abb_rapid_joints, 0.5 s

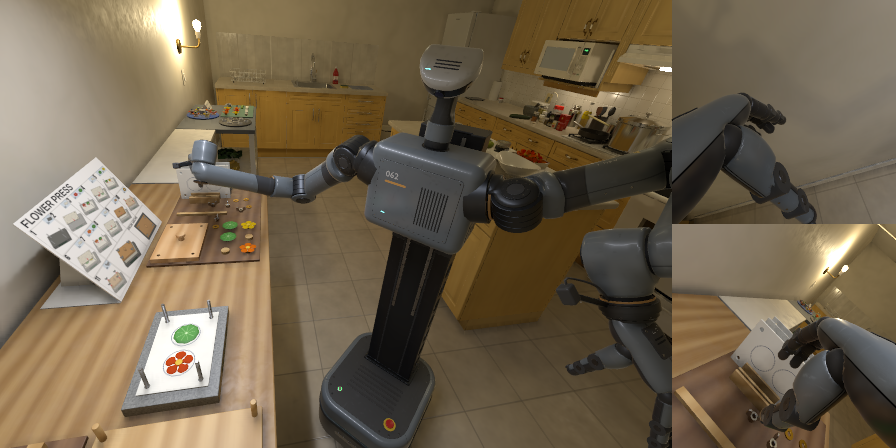R joints -12 44 41 92 -13 -96 70, 215 -804 1036, -16 -30 -94, -40 -85 34, 61, tips 17 8 124, 27 86 125, 6 86 125, -13 40 67. L joints 61 136 -60 130 -97 71 -99, 379 443 1116, -1 0 -100, -50 -86 1, 96, tips 17 13 122, 29 -106 123, 6 -107 125, -18 -107 121. Torso joints 694. Camera 839 223 1548, -72 -45 -53, -57 82 8
T_ROB_R: MoveAbsJ [-12.2,44.3,41.2,91.8,-13.4,-95.6,69.9], vmax, fine, tool0;
T_ROB_R: g_MoveTo 61.3;
T_ROB_R: Set_thumb [16.8,8.0,123.6];
T_ROB_R: Set_index [27.1,85.6,124.9];
T_ROB_R: Set_middle [5.6,86.0,124.5];
T_ROB_R: Set_ring [-13.1,40.3,66.6];
T_ROB_L: MoveAbsJ [60.5,135.8,-60.2,130.1,-97.2,71.3,-98.8], vmax, fine, tool0;
T_ROB_L: g_MoveTo 96.0;
T_ROB_L: Set_thumb [16.9,12.6,122.0];
T_ROB_L: Set_index [29.1,-106.0,123.5];
T_ROB_L: Set_middle [5.6,-106.9,124.6];
T_ROB_L: Set_ring [-18.0,-107.0,121.0];
Set_torso [694.4];

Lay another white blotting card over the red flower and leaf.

T_ROB_R: MoveAbsJ [-6.0,56.1,41.3,61.5,-16.7,-89.9,79.5], vmax, fine, tool0;
T_ROB_R: g_MoveTo 61.4;
T_ROB_R: Set_thumb [16.9,7.7,123.6];
T_ROB_R: Set_index [26.8,84.9,124.9];
T_ROB_R: Set_middle [5.6,86.1,124.5];
T_ROB_R: Set_ring [-13.2,40.2,66.7];
T_ROB_L: MoveAbsJ [60.5,135.9,-60.2,130.1,-97.2,71.3,-98.8], vmax, fine, tool0;
